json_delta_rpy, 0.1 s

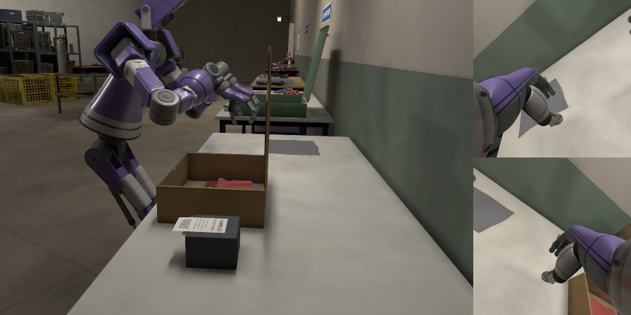R 475 -115 988, 14 0 -99, 99 -1 14, 47, tips 15 16 124, 21 78 125, 4 78 126, -13 78 122. L 475 116 987, 14 0 -99, -99 0 -14, 47, tips 15 -16 124, 21 -78 125, 4 -78 125, -13 -78 122. Base. Camera 615 -1690 1251, -10 96 -25, 99 11 1

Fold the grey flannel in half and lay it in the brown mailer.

{"base": {"forward": 1.9, "left": 16.7, "turn_left": -0.1}}
